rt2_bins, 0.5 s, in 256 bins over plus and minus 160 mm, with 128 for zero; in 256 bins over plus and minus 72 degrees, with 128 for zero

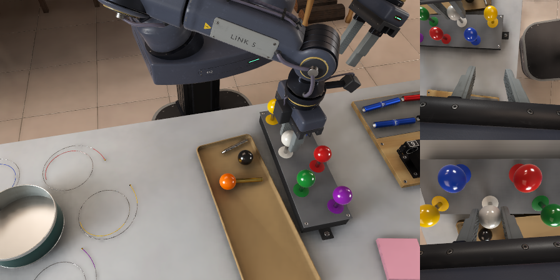R 523 -34 85, 0 0 -100, 100 -9 0, 34. L 430 135 185, 8 -47 -88, -97 17 -18, 45. Camera 870 -350 664, -56 22 -80, 37 93 0

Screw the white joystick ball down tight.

0 128 127 128 128 128 29 255 128 128 128 128 128 128 152
